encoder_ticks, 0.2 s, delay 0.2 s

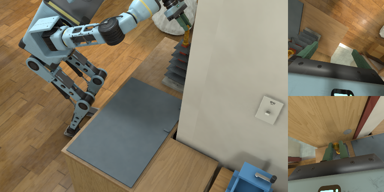R joints 145 7 -84 66 -119 94 72, 691 -65 1130, 70 -22 -68, -30 -95 0, 20. L joints 151 22 -84 64 108 -115 48, 565 162 1131, 0 0 -100, 0 100 0, 110. Torso joints 315. Base. Camera 854 -1401 2143, -17 64 -75, 96 29 2
3698,2132,1093,2804,690,3121,2863,20,3764,2294,1091,2778,3274,739,2593,110,315,0,0,2048

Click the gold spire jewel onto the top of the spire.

3680,2129,1091,2787,699,3113,2854,10,3763,2290,1090,2770,3272,739,2588,110,315,0,0,2048
